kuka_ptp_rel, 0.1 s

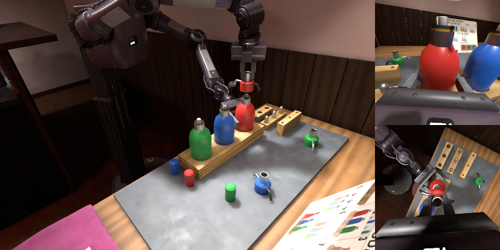R joints 113 6 -134 45 -64 55 -135, 663 -114 298, 0 22 -98, 100 1 0, 24. L joints 65 11 -117 57 28 -3 -95, 666 -107 103, 66 -73 -21, -74 -67 0, 78. Torso joints 783. Base. Camera 744 -907 585, -34 78 -53, 93 35 -8

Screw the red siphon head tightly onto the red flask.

R: PTP_REL {A1 -0.07, A2 -0.26, A3 -0.45, A4 -0.11, A5 0.32, A6 0.47, A7 -0.61}
R: GRIP(11.8)
L: GRIP(61.8)
